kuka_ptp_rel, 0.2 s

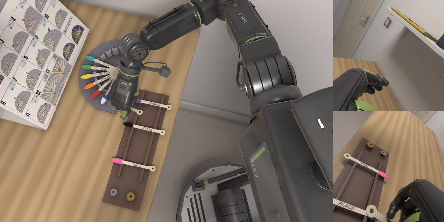R joints -15 73 4 113 93 -56 -41, 363 -345 89, -1 0 -100, 59 81 0, 0, tips 18 36 107, 19 56 108, 7 44 64, -10 41 57, -22 41 52. L joints 62 41 -43 139 22 -98 136, 491 129 412, 70 -62 -35, -65 -76 3, 96, tips 15 12 123, 21 -106 124, 4 -106 125, -13 -107 122, -28 -104 102. Torso joints 472. Base. Camera 309 59 1035, -6 -37 -93, -98 18 -1

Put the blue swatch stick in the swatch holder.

R: PTP_REL {A1 -0.36, A2 -0.22, A3 3.65, A4 -9.88, A5 4.74, A6 -2.31, A7 -6.37}
R: GRIP(0.5)
R: SET_ring({ring_x -0.3, ring_y 1.2, ring_z -1.0})
